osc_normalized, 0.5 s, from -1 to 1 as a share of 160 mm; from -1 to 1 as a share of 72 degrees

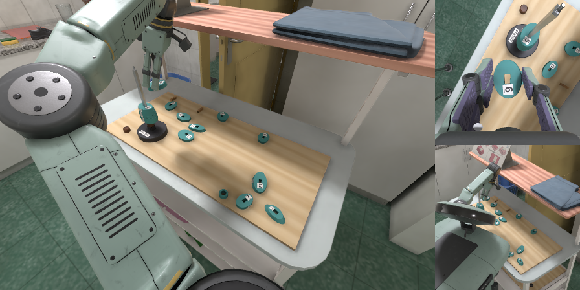R 735 328 282, -2 32 -95, 99 14 3, 41. Base. Head 13 44. Camera 236 19 538, 71 16 -69, 22 -97 0

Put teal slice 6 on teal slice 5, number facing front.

[0.183, 0.350, 0.282, 0.075, 0.043, -0.274, 0.39, 0.000, 0.000, 0.000, 0.000, 0.000]
